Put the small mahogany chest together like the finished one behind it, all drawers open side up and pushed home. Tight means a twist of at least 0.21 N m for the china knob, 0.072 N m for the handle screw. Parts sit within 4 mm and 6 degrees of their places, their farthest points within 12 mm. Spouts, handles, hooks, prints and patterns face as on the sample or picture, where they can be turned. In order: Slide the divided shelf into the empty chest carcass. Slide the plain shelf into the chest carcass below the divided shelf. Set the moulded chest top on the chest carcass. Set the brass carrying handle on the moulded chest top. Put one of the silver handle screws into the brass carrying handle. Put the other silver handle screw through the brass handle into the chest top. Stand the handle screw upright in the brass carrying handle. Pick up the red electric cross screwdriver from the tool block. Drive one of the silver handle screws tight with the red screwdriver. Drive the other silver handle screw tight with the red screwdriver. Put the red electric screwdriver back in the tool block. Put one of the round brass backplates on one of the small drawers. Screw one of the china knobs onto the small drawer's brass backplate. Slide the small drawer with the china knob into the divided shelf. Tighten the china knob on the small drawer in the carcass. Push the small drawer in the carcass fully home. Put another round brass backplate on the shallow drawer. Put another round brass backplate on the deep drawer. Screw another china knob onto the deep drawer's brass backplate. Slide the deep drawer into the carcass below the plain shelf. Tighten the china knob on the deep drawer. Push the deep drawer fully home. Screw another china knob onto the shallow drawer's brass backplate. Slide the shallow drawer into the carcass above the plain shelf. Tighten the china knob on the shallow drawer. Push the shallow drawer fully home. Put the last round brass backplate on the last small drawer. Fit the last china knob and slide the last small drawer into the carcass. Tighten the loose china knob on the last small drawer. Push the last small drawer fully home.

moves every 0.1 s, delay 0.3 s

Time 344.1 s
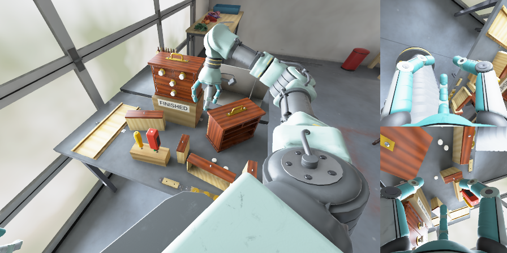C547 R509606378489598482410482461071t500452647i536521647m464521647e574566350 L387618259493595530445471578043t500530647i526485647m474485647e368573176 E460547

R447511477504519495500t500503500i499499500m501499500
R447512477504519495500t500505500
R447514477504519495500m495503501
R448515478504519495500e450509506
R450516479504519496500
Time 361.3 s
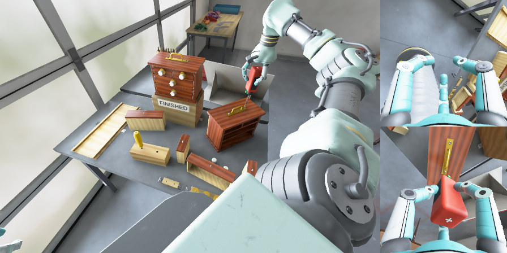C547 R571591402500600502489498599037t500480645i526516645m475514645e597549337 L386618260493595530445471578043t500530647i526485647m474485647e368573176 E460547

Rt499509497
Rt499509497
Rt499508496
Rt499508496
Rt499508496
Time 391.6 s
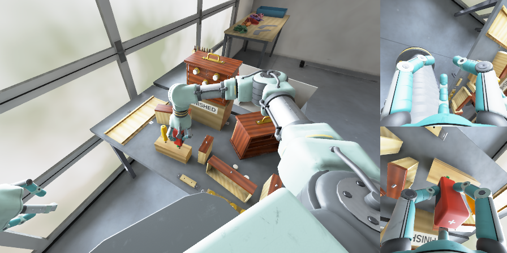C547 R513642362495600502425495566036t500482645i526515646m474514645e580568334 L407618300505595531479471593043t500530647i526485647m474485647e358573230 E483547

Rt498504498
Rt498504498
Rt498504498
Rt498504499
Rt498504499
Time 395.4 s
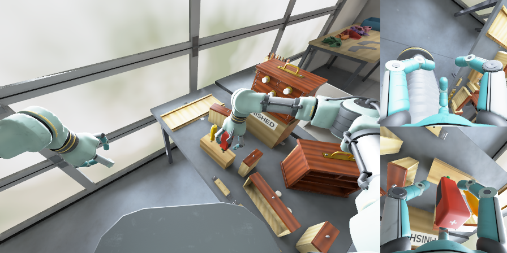C547 R543642356496600504442495581063t500460647i534520646m465520647e602568313 L426618319512595529501471596044t500534637i524486632m475485632e362573263 E496547

Lt500502500i506497503m494497503
hold
R500497498
R501488498
R502476498 Li501499500
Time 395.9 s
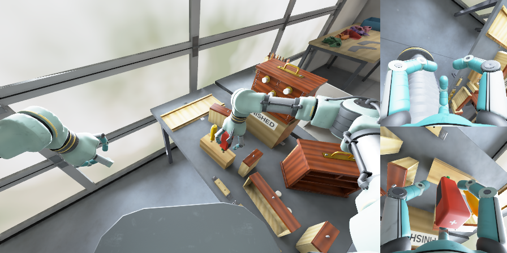C547 R543642356496600504442495581063t500460647i534520646m465520647e602568313 L426618319512595529501471596039t500529633i523487632m477487632e362573263 E496547

R502465498
R502459497
R505457496501500501500
R511456493504500502500
R525463487510500505500
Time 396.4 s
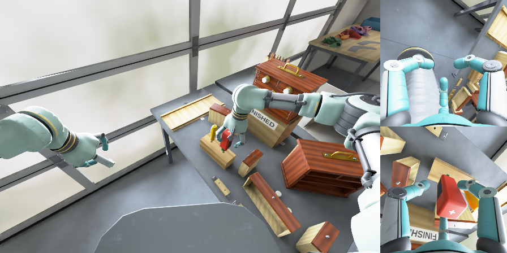C547 R544633355496600504442494581063t500460647i534520646m465520647e603562313 L426618319512595529501471596043t500530633i526485632m475486633e362573263 E496547

R538473481516500508500
R542483479518500509500
R535489482515500508500
R521493489510500505500
R509497495
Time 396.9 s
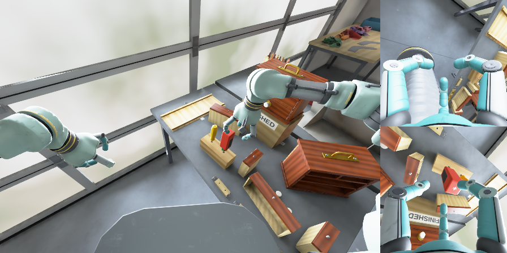C548 R552620352490598516443481580063t500460647i534520646m465520647e619557300 L426618319512595529501471596043t500530633i526485632m475486633e362573262 E496547

hold
hold
hold
hold
hold
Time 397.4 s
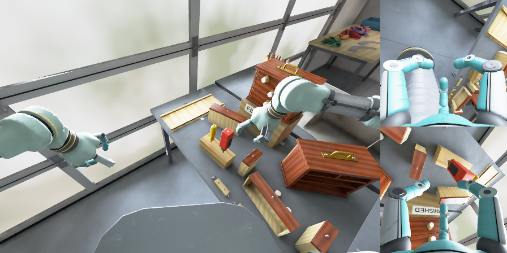C547 R559618349484595527444469577063t500460647i534520646m465520647e625558293 L426618320512595529501471596043t500530633i526485632m475486633e361573263 E496547

hold
R501499498 L501498498
hold
hold
hold
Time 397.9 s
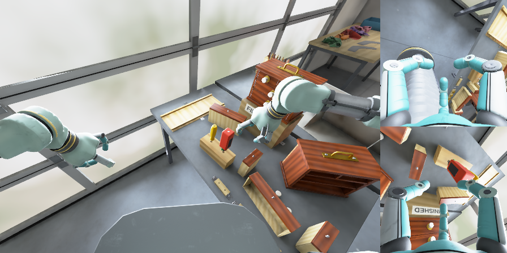C547 R559618349484595527444469577063t500460647i534520646m465520647e626558293 L426618320512595529501471596043t500530633i526485632m475486633e361573263 E496547

B499499498
B496497489
B491493476
R502499498 B485489462
B479485449
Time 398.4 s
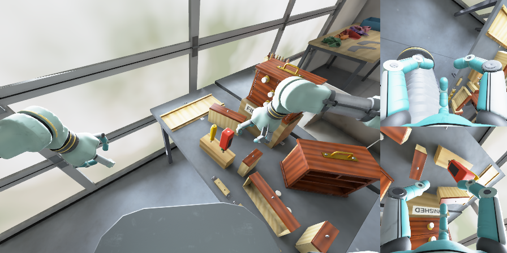C548 R559618348485595527444469577063t500460647i534520646m465520647e626558292 L426618319512595529501471596043t500530633i526485632m475486633e362573263 E496547

B474482438
B471480430
B469479425
B468478421
B467478420
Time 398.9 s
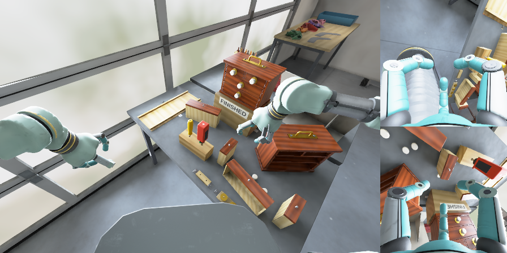C548 R559618348484595527444469577063t500460647i534520646m465520647e623558296 L426617319512595529502471596043t500530633i526485632m475486633e359572260 E496547

B468479421
B470480426
B473481433
B476483442
B481486453
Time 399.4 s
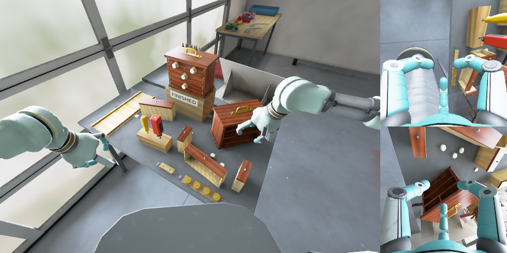C547 R559618349484595527444469577063t500460647i534520646m465520647e625558292 L426617319512595529501471596043t500530633i526485632m475486633e361573263 E496547

B487490466
B492494480
hold
hold
hold
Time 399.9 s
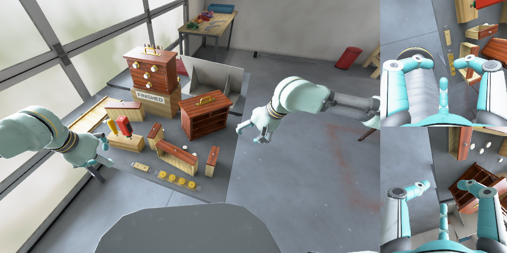C547 R558618349484595527444469577063t500460647i534520646m465520647e624558294 L425617320512595529501471596043t500530633i526485632m475486633e360573264 E496547

hold
hold
R502498497
hold
hold
